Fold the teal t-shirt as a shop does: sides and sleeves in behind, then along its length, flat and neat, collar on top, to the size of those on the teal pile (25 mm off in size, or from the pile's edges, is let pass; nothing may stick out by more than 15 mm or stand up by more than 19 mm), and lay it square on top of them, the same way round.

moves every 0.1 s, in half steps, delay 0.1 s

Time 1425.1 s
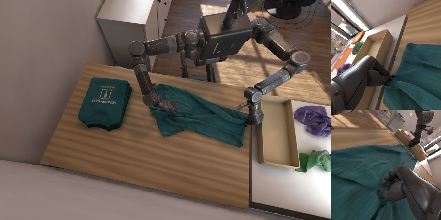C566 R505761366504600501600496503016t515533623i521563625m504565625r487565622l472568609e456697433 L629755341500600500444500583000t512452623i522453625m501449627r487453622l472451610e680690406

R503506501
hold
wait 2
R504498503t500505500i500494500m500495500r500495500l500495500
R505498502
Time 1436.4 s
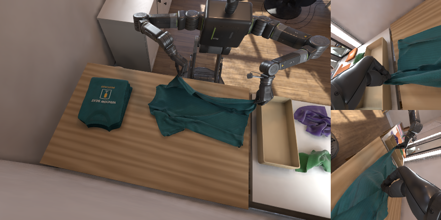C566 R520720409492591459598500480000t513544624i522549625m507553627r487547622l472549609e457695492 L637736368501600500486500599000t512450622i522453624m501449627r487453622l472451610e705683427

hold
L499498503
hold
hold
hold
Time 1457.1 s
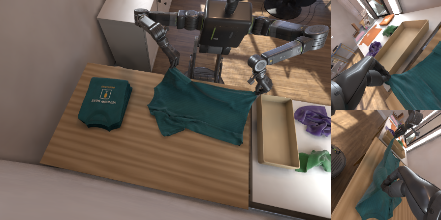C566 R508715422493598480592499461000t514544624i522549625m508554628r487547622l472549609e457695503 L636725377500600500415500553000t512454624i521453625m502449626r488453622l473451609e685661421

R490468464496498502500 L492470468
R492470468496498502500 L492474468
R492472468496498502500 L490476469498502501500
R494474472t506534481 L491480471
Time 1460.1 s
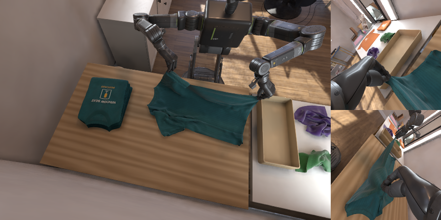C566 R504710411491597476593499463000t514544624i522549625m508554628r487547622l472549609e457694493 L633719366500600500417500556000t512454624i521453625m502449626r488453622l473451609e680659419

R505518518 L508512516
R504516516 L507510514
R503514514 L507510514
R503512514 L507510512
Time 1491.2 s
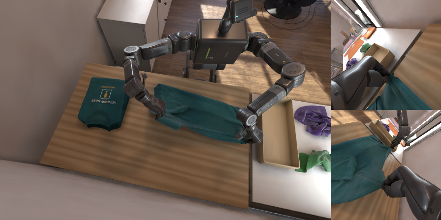C566 R488710338497599486598500481000t513548622i521548625m502549625r487547621l472549609e452689417 L616742308500600500416500555000t514459625i521447626m504452625r488453621l473451609e653674374

R495528482506498499500 L498524488
R496528484506498499500 L498524488
R496526488504498500500e509502484 L497522490
R497524490504498500500e509500484 L496520493
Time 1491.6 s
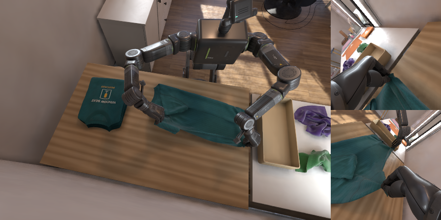C566 R487717334499600492598500482000t513548622i521548625m502549625r487547621l472549609e454691412 L615748305500600500417500555000t514459625i521447626m504452625r488453621l473451609e650678372

R498520492504498500500 L499516494
R500518496 L500514496
R501508497 L501506497
R503500501500500500500
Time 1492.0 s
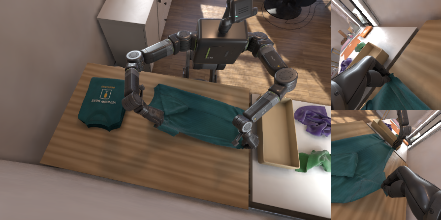C566 R486722332499600494599500483000t513548622i521548625m502549625r487547621l472549609e456691410 L614752303500600500416500555000t514459625i521447626m504452625r488453621l473451609e648681371

hold
hold
hold
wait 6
R508492519498502501500 L506498506
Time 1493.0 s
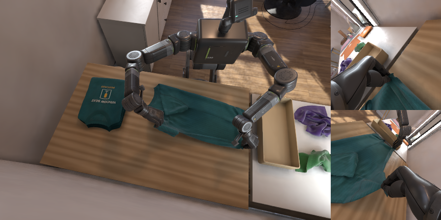C566 R486722332499600494599500483000t513548622i521548625m502549625r487547621l472549609e456692409 L614752303500600500417500555000t514459625i521447626m504452625r488453621l473451609e648681371

R515488537498506501500 L507498510
R517486545496508500500 L510498511
R518490547496508500500 L509498509
R517494545496508500500 L509500509
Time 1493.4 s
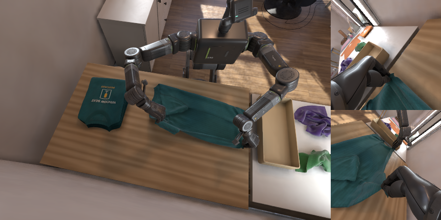C566 R489720339498600492598500479000t513548622i521548625m502549625r487547621l472549609e452692416 L615752305500600499416500555000t514459625i521447626m504452625r488453621l473451609e650681371

R518496543496510500500 L506500508
R517498545496510502500 L506500508
R518502547498510501500 L507500510
R518510547497510499500 L507502510
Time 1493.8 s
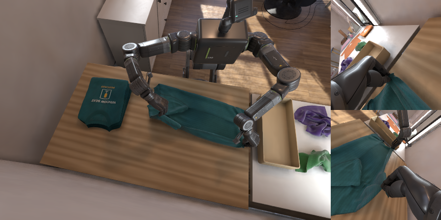C566 R493720350496599489596500471000t513548622i521548625m502549625r487547621l472549609e447693428 L616752307500600500417500555000t514459625i521447626m504452625r488453621l473451609e652681372

R519518549497510499500 L507502510
R519524549498510501500 L505504509
R518528547498510501500 L505504509
R518530547498510501500 L506506508
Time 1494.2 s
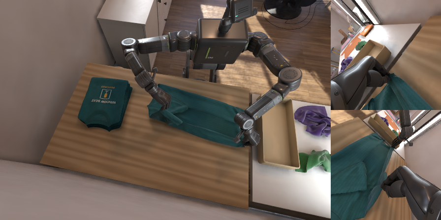C566 R496725358495599488594500465000t513548622i521548625m502549625r487547621l472549609e445695436 L617753308500600500417500555000t514459625i521447626m504452625r488453621l473451609e653681372

R517530545498510501500 L507504510
R518532543498510501500 L506504511
R517534541500508500500 L505504509
R514536540500508500500 L505506509
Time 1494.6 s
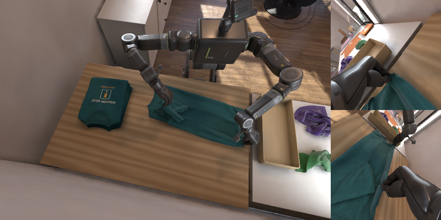C566 R500732367494599487591500458000t513548622i521548625m502549625r487547621l472549609e443696447 L618755310500600499417500555000t514459625i521447626m504452625r488453621l473451609e654681372

R514538540500508500500 L505506509
R516542539500508500500 L505506509
R514540535500508500500 L505506509
R509524522 Le498494501
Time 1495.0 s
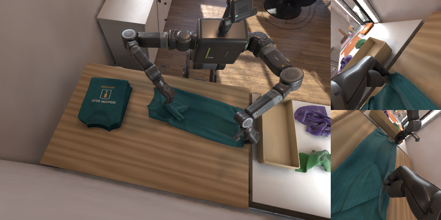C566 R503742376493599488588500452000t513548622i521548625m502549625r487547621l472549609e443696457 L619757311500600500416500555000t514459625i521447626m504452625r488453621l473451609e656682373

R505506509500502500500
hold
hold
hold
hold
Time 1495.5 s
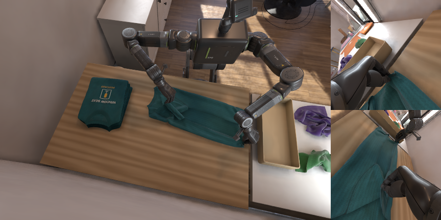C566 R503743377493599488587500451000t513548622i521548625m502549625r487547621l472549609e443696458 L619757311500600500417500555000t514459625i521447626m504452625r488453621l473451609e655681373

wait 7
R504502507 L502500504
R505508513500502500500
R506512520500504500500e498506517 L503500505
R507512521 L503502505
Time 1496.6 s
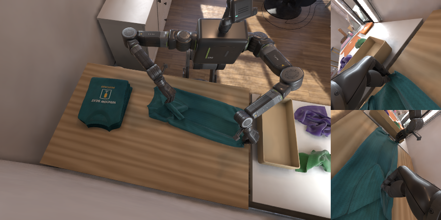C566 R503745378493599488587500451000t513548622i521548625m502549625r487547621l472549609e443696459 L619757312500600500417500555000t514459625i521447626m504452625r488453621l473451609e655681373

R507514521498504501500 L503502505
R508516523500504500500 L503502505
R509518522500504500500 L503504505
R508518523500504500500 L503504505
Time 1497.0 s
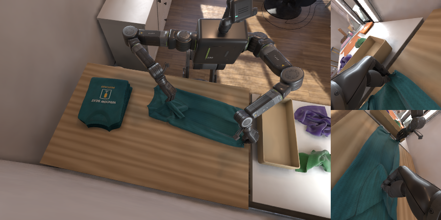C566 R504748383493599488586500448000t513548622i521548625m502549625r487547621l472549609e443697463 L619758312500600500417500555000t514459625i521447626m504452625r488453621l473451609e656681373

R508518523500504500500 L503502505
R506516520 L503502505
R507514517500502500500 L503502505
R507510512 L502502504
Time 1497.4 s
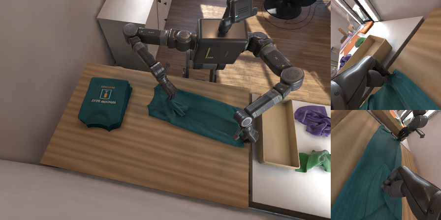C566 R506752387492599488584500446000t513548622i521548625m502549625r487547621l472549609e444696467 L619759313500600500416500555000t514459625i521447626m504452625r488453621l473451609e656681373

R504504507
hold
hold
hold
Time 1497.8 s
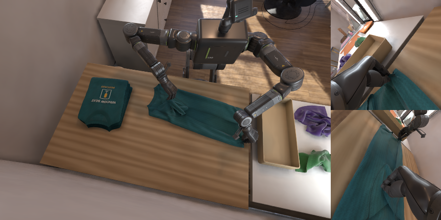C566 R506754388492599489584500445000t513548622i521548625m502549625r487547621l472549609e444696468 L619759313500600500416500555000t514459625i521447626m504452625r488453621l473451609e656682373

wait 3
R505500502496500502500 L504498503
R507502501493498504500 L505500502
R507504501491496505500 L507500501
R508506498491496505500 L510500502
